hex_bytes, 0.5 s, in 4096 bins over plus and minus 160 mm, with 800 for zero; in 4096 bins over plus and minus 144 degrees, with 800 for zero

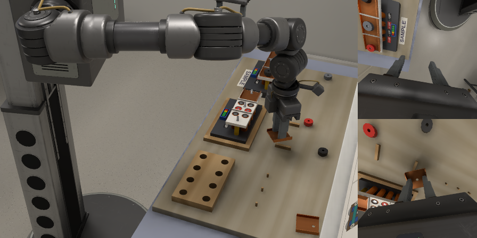R 263 863 1100, 0 100 0, 25 0 -97, 27. L 162 759 1544, 0 100 0, -92 -1 38, 63. Base. Camera 949, 0 60 80, 100 1 0

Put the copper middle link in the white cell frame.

6782C45CA7FC80059EB678008008008008008006DF800800800
